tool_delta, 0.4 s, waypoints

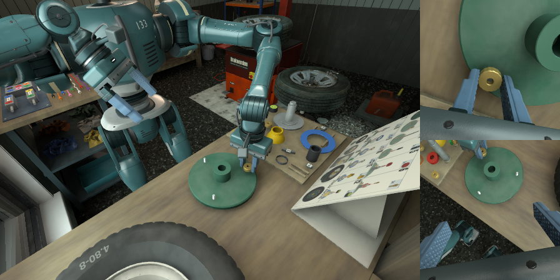R -173 235 418, 54 84 -2, -5 1 -100, 110. L 95 478 416, 0 100 0, -80 0 60, 29. Base. Camera 526, -4 66 75, 100 6 0

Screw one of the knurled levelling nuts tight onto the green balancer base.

R500500500 L500500503500500511496 B500500500
